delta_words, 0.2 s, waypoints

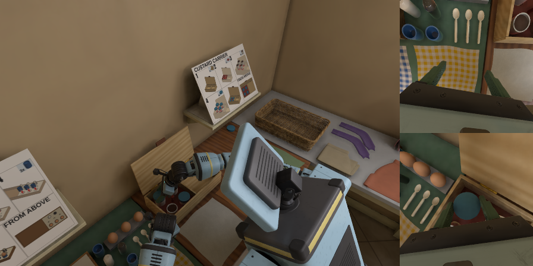R -203 1050 754, -54 84 -3, -5 0 100, 58. L -145 992 485, -13 98 17, 79 0 62, 91. Base. Camera 1141, 0 65 76, 100 0 0

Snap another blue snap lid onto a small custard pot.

R down 8 near 1 close 10 L right 0 tipaway 0 B500500500
